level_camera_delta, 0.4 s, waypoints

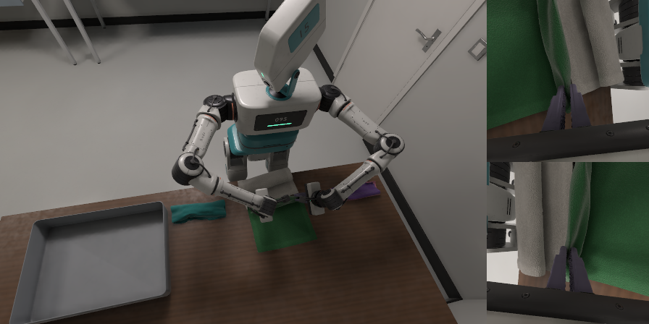R 146 1032 395, 5 92 39, 19 37 -91, 7. L 322 1032 432, -21 89 40, -18 -43 88, 9. Base. Camera 1888, 5 86 51, 100 -6 0

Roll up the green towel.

R500500500528501505499 L501500500524499506497 B500500500
